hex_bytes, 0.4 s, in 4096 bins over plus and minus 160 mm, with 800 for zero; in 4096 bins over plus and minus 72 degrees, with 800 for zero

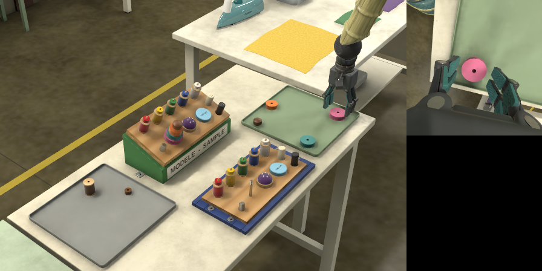R 462 1157 1719, 1 100 0, -78 1 63, 69. Base. Camera 1204, 0 60 80, 100 0 0

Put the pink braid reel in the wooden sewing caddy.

7FE803838800800800627800800800
